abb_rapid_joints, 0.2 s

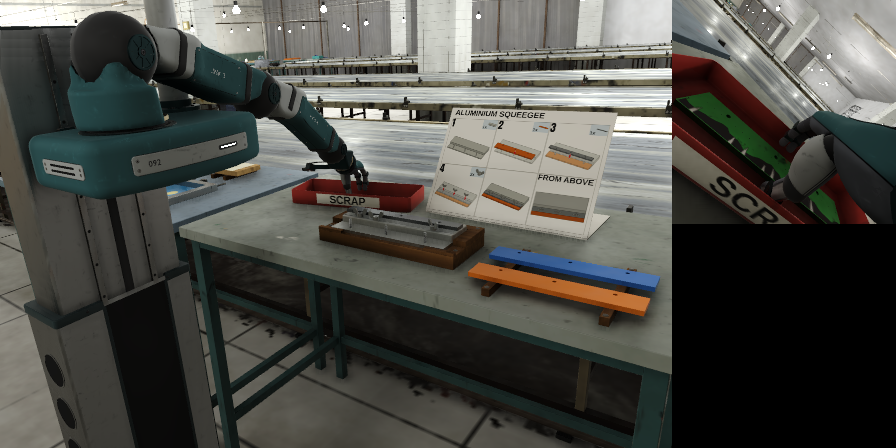R joints -101 99 26 1 0, -104 790 29, -5 28 -96, -18 94 28, 60, tips 15 10 124, 21 84 126, 4 85 126. Torso joints 831. Base. Camera 792 -432 460, -59 74 -33, 79 61 -6
MoveAbsJ [-100.6,99.4,26.1,1.3,0.1], vmax, fine, tool0;
g_MoveTo 59.6;
Set_thumb [15.2,9.8,124.1];
Set_index [20.9,84.3,125.8];
Set_middle [3.9,84.7,125.7];
Set_torso [831.0];
Set_base [0.0,0.0,0.0];

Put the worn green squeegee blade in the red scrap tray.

MoveAbsJ [-100.6,97.2,29.4,0.1,0.1], vmax, fine, tool0;
g_MoveTo 62.8;
Set_thumb [15.8,6.6,124.2];
Set_index [20.8,85.0,125.8];
Set_middle [4.0,85.1,125.7];
